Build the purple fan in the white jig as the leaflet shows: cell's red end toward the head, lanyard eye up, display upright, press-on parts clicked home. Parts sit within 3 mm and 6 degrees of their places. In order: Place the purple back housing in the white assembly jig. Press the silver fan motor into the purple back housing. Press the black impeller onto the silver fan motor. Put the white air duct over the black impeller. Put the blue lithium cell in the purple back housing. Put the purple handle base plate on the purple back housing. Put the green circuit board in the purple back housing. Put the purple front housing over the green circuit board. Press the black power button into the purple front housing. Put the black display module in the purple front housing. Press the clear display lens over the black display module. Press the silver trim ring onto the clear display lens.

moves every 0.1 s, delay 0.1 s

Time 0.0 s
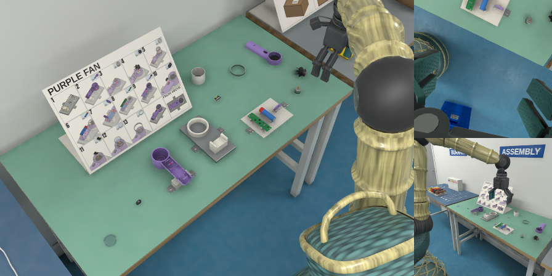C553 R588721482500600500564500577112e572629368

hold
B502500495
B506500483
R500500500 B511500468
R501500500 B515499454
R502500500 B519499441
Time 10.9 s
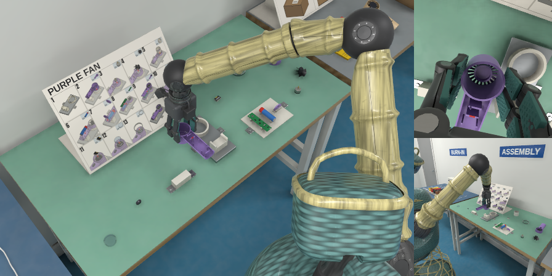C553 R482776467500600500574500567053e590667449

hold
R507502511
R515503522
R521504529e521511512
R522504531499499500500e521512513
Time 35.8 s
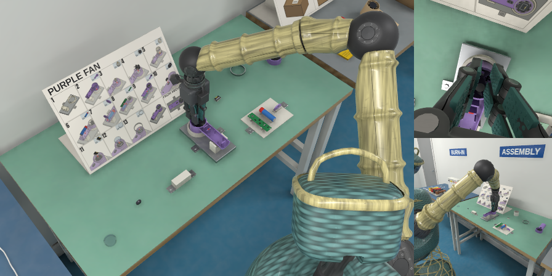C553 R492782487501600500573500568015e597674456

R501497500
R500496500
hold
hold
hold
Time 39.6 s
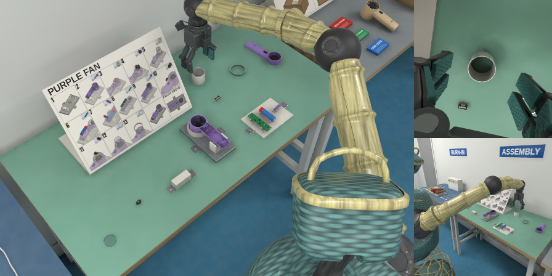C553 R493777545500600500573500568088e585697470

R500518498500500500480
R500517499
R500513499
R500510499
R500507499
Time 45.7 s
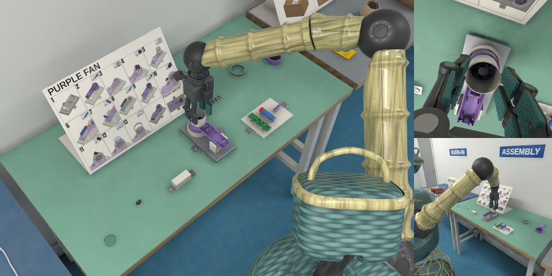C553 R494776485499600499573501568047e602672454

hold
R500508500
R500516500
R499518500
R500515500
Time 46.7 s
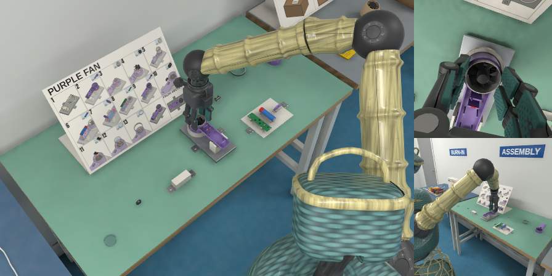C553 R494783485500600500573500568047e599673455

hold
hold
hold
hold
R502489500
R507480501501500501500e515494495
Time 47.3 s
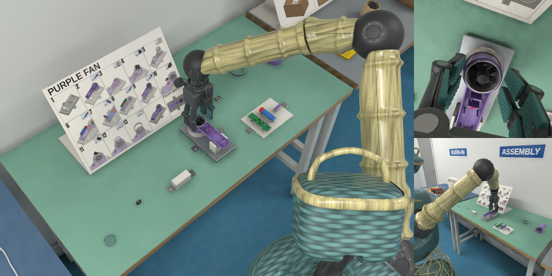C553 R494783485500600500573500568058e599673455

R522483503504500504500e533492492
R538492506507500506503e548491489
R546497508508500507500e555493488
R547499508508500508500e557495486
R547499508509500508500e558498484
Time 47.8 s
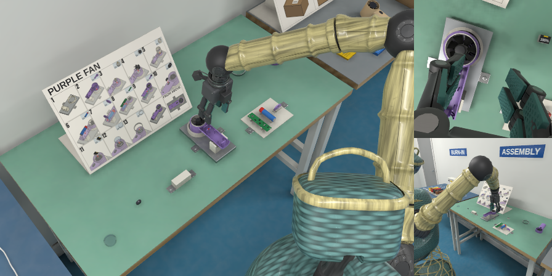C553 R509776488491599509573500568061e619669451

R548498508509501507500e558501482
R549499508508501507500e559505480
R549499508508500507503e559509479
R549499509509500507500e560513478
R547499508509500507500e558517478
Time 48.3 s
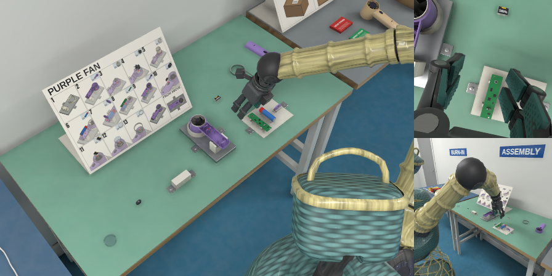C553 R536776493476594525573501568064e653671441

R541502508508500506500e551520481
R533505509506501505500e540521486
R517509508504501502500e519514495
R504512507502500500500e501505503
R499508504
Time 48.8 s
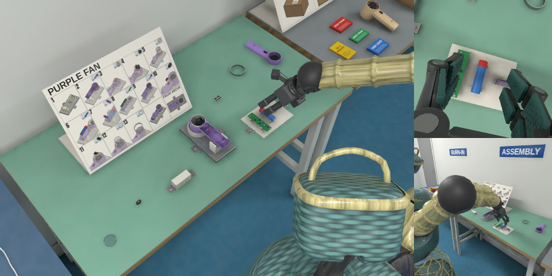C553 R556778498466587536574501568064e677682433

hold
hold
R499500500
R498501501500500500475
R494507502
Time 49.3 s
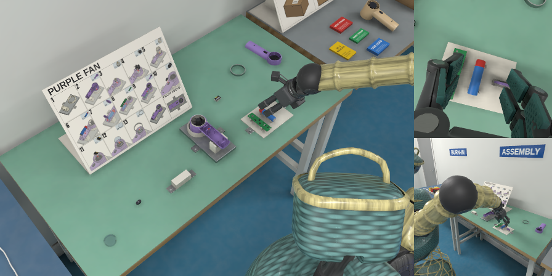C553 R556780499466587537573500568064e677682434

R490514504500500500467
R491515505
R494512504
R496510503
R496509503
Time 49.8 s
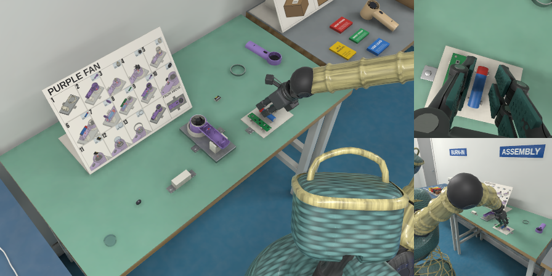C553 R552786501466587537573500568031e670681438

hold
R499500500
R500500500500500500490
Re502503502
hold
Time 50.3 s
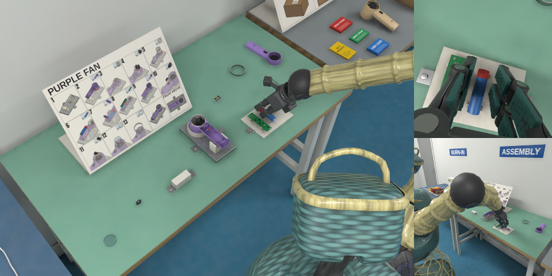C553 R551789502466587537573500568028e668681440

hold
hold
R499499499500500500488
hold
hold
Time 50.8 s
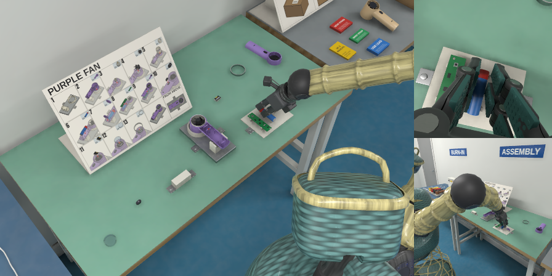C553 R551789502466587537573500568018e669682440

hold
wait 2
R498489499
R495479496
R483478487e490486495
R469483478e476480499
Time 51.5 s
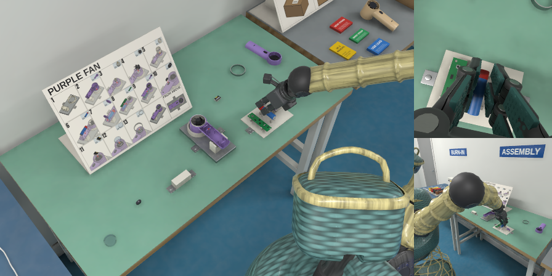C553 R550785501466587536574500568017e669680438

R462488473e467477501
R461489471e465477500
R462489471e465479500
R461489472e464480499
R461489472e463481498
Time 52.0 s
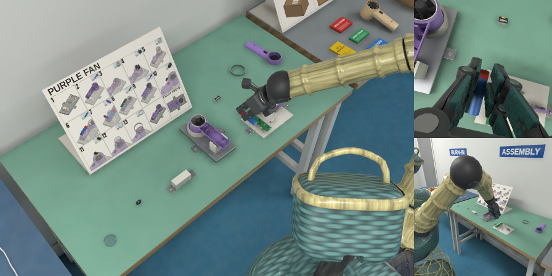C553 R531777487467587537574500568017e652667438

R461489472e463482497
R463490473e465484496
R467492476e468487496
R479500484
R489506492
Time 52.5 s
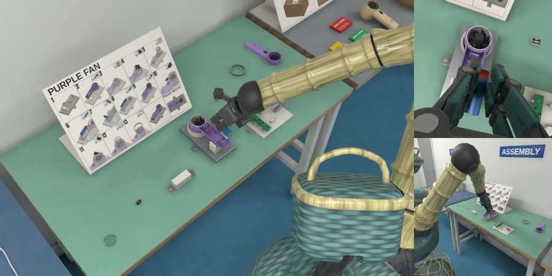C553 R511772472467587537574499568017e631657435

R497506498
hold
hold
hold
hold
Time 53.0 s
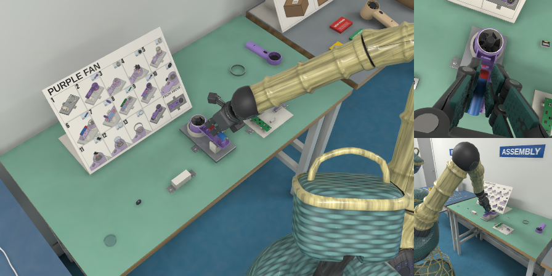C553 R508774470466587537573500568017e627657436

R497506503
R496511505
R497512504
R499510501
R500508499
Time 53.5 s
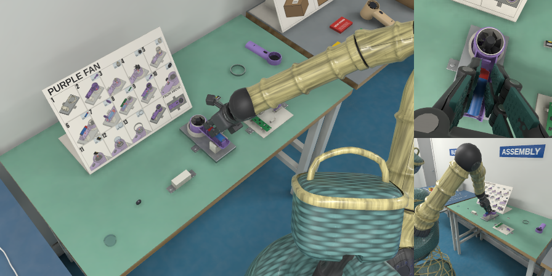C553 R507778472466587537573500568017e624657438

R499508500
R500505500
hold
hold
R500501500500500500510
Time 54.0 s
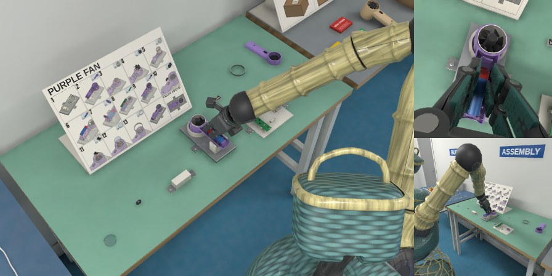C553 R507780471466586537573500568017e622658438

R500500500500500500509
Re502503503
hold
hold
hold
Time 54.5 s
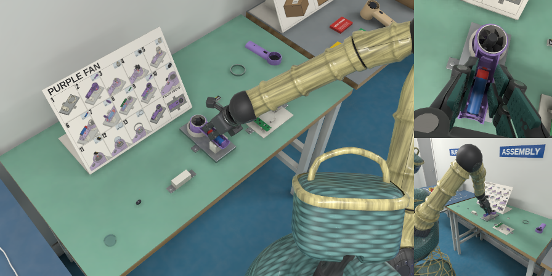C553 R507780471466587537573500568026e623658439

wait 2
R502490502
R506481505499500499509
R519485514496500496500e528509502
R532494525493501494517e538520511
R540501531491501493500e540525514
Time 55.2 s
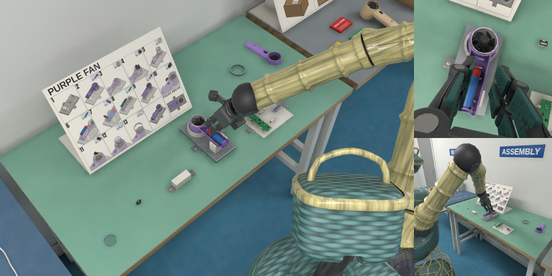C553 R511775474468588535573500568035e630659438

R542502531491500492508e536526512
R541502530492500492500e531524510
R541502531492501492508e526522509
R542502532491501491500e521520508
R541502531491501491508e516518507
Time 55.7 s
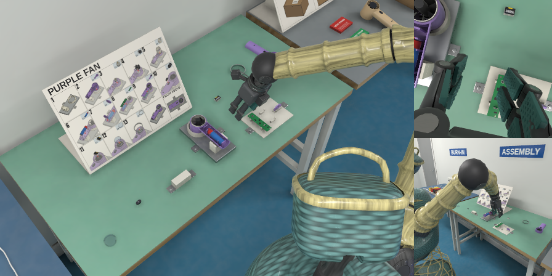C553 R533775491481596520574501567060e649673445

R540502531492501492500e512515506
R540502531492501492506e509513506
R537504528492500492500e505512507
R532508524493500493500e501510507
R520513515496501495500e498507507
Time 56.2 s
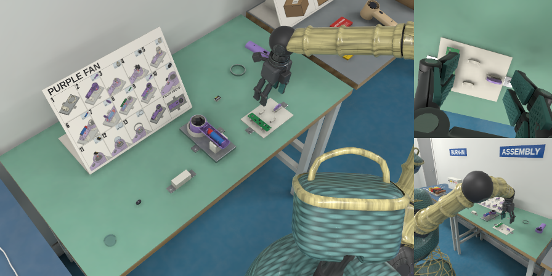C553 R555777508495600504575501567074e657682448

R508514506e497505506
R502509502
hold
hold
hold
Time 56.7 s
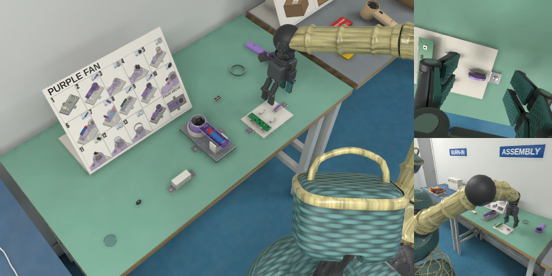C553 R561782513500600500575500566074e656684451

hold
R498509498500499500479
R497517496500498500472
R498518497500498500500
R499514498
R499512498500499500500
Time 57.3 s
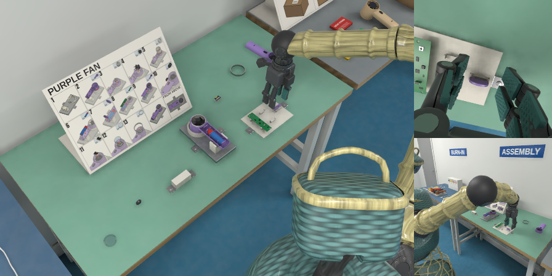C553 R560788512500600500574500567046e655686452

R499510499e499505504
Re500504502
R500501499
R499499499500500500489
hold
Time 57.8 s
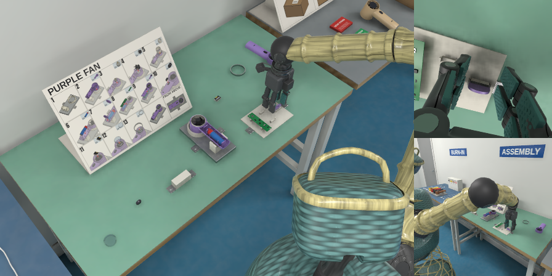C553 R560792511500600500573500568046e655687453

R500500500
hold
R500499500501500500492
hold
hold
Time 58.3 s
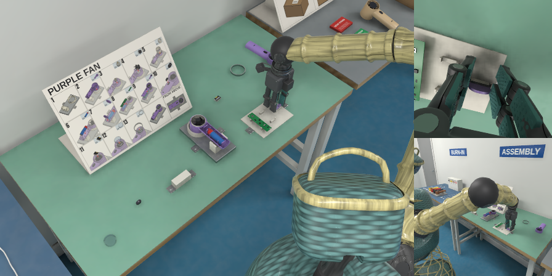C553 R560792511500600500573500568032e655687453

hold
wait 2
R499487499
R497475496e502492494
R485475485e495489495
R472483474e485485497
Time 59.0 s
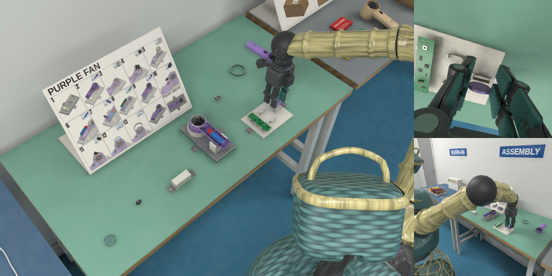C553 R559785510499600501573500568032e655685452

R465488468e479483497
R464490465499500500500e477484498
R463491463e476484498
R463491464e475485497
R462491464e473485497
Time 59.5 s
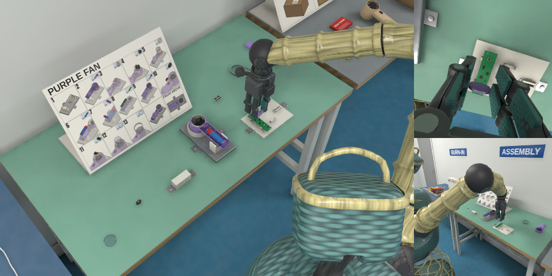C553 R539779491500600500573500568032e644676450

R463491465e472485497
R463491464e471484496
R463492465e471486495
R466495467e471489496
R472499472e474492497
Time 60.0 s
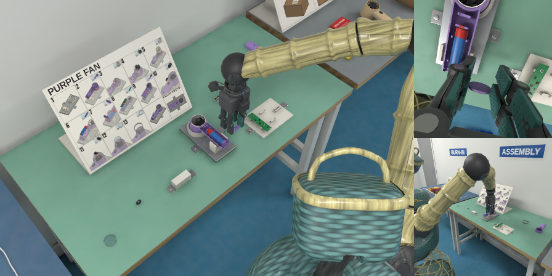C553 R519774472500600500573499568032e628667447

R482507483e482497501
R492513493e490502504
R498510499e496503504
R500503500500501500500e500501502
Re501500500
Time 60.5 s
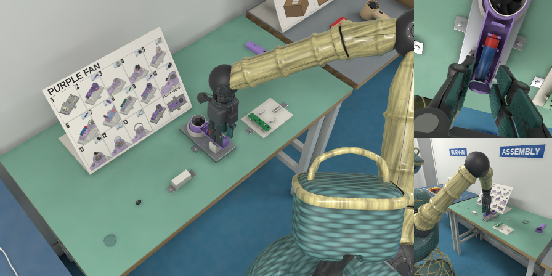C553 R513778465500600500573500568032e618665447

hold
R500501500
R500505499501499500500
R500509498502499501500
R500510498
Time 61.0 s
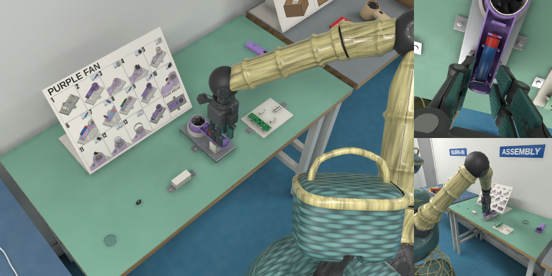C553 R513780465500600501573499568032e618665447

R500508499501500500500
hold
R500501500
hold
hold
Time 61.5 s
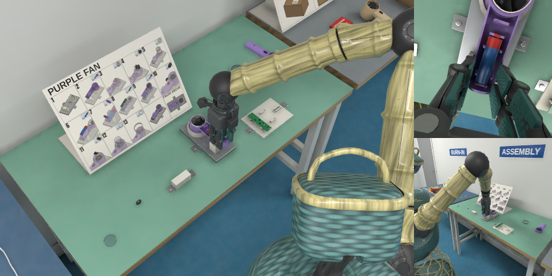C553 R513782464500600502573499568032e617665447

hold
R499500499500500500512
hold
hold
hold
hold
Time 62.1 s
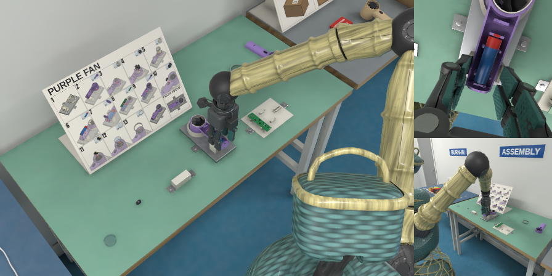C553 R513783464500600502573499568044e617665447

hold
R501488501
R504478504500500500508
R516482514e524503498
R529494526499500500515e532511504
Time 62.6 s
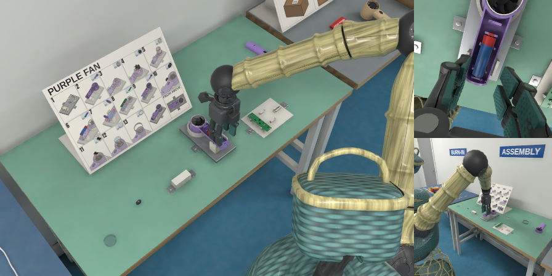C553 R514776466499600502573499568051e619664445

R536500534e535513505
R537501534500500499507e533514504
R537501533500500499500e533515503
R538503533499501499506e531514502
R535505531e526514502
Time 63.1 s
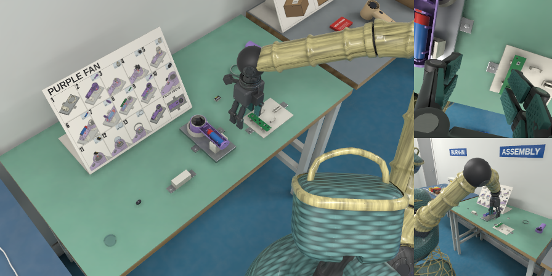C553 R534776484499600500573500568071e638671448

R529509526
R517512516
R507514507
R501509501
R500503500
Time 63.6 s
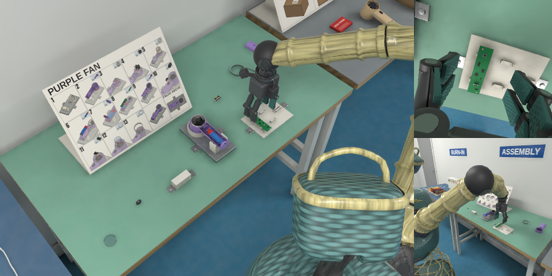C553 R545782494500600500574500567074e647677449

hold
hold
R499509498500500500475
R498517497500499500467
R498517498e497507507
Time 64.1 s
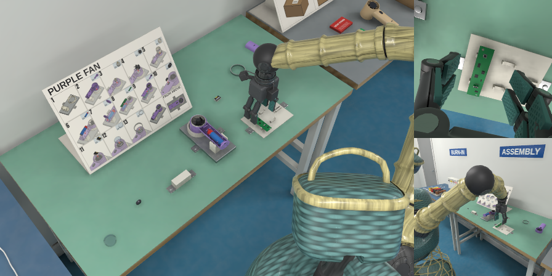C553 R545785494500600500574500568064e646677450

R499514498500500500487
R500511498
R499510499
R499506500
hold
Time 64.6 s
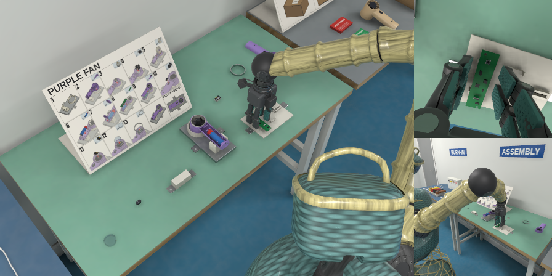C553 R544792493500600500573500568040e644680453

hold
R500500499500500500486
hold
R500500500
hold
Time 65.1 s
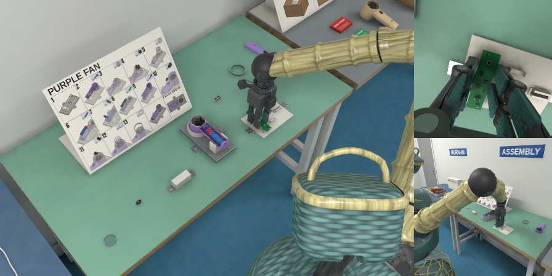C553 R544792493500600500573500568027e644680453

hold
R500500501500500500491
hold
hold
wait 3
R500489501
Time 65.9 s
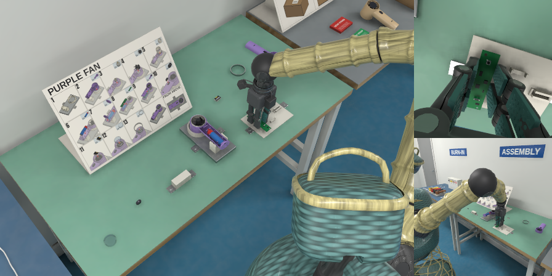C553 R544792493500600500573501568023e644680453

R497478499
R484475492e491488494
R469478484e479487498
R461482481e470485499
R460482479e469486498
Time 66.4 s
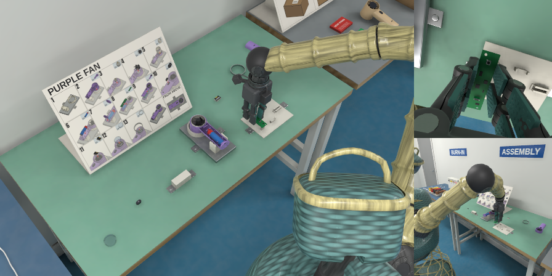C553 R537783489500600500573500568023e640675451

R462482479e471487497
R462482479e471488497
R461483479e470489497
R462487480e469490497
R469497484e473495500
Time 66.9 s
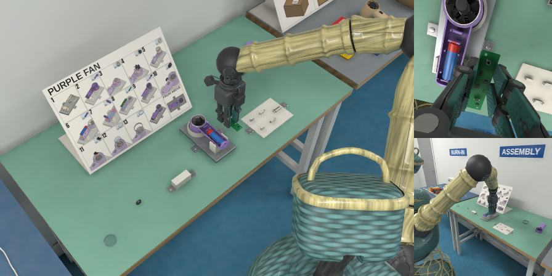C553 R516774478500600500573499568023e623668449

R480508490
R490514495
R496515498
R498509498
hold
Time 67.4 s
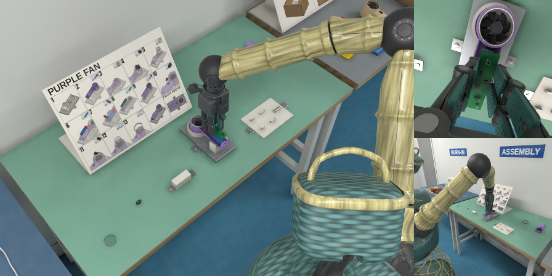C553 R506776472500600500573500568023e612667450

R501499500
hold
hold
hold
R500505499500502500500
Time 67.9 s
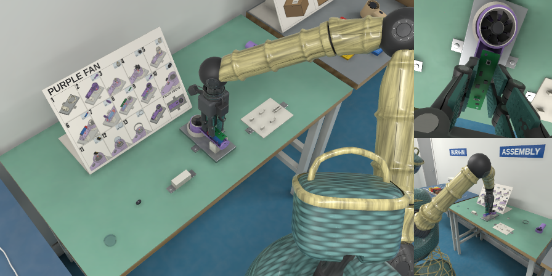C553 R506778472500600500573500568023e612667450

R500510499500503500500
R499511499
R499508500
R500504500
Re502503502
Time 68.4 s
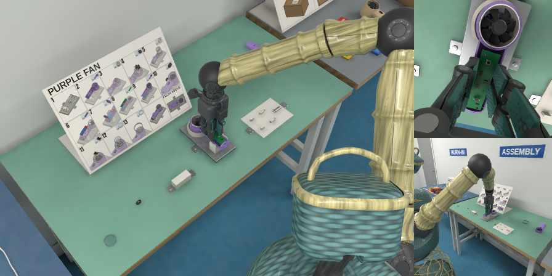C553 R506782472500600500575500566023e610667450

hold
hold
R500500500500500500511
hold
hold
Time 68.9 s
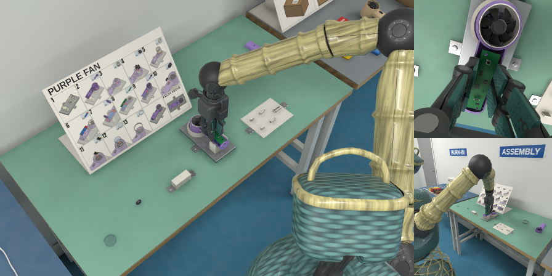C553 R506782472500600500575500566027e611668451

hold
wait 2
R500487500500501500500
R501475502500503500503
R506476512500511500500e509493493
R511485525500520500506e508495495
